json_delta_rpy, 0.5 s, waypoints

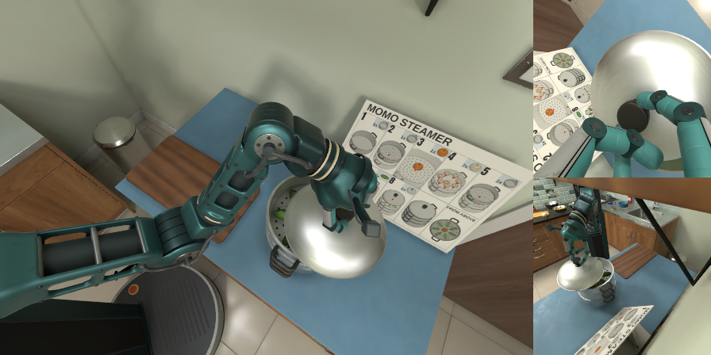R 661 -96 310, 33 -27 -90, -69 58 -43, 40, tips 0 30 107, 24 14 154, -24 14 155. Base. Camera 437 -174 739, 23 44 -87, 90 -44 1

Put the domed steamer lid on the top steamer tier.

{"arm": {"position": {"x": -15.3, "y": 50.5, "z": -9.5}, "rotation": {"roll": 0.1, "pitch": 0.3, "yaw": -0.1}, "grip": 0.17, "thumb": {"thumb_x": 0.0, "thumb_y": 0.0, "thumb_z": -0.8}, "index": {"index_x": -18.6, "index_y": -10.7, "index_z": -8.0}, "middle": {"middle_x": 18.7, "middle_y": -10.8, "middle_z": -8.1}}, "base": {"forward": 0.3, "left": 0.0, "turn_left": 0.0}}
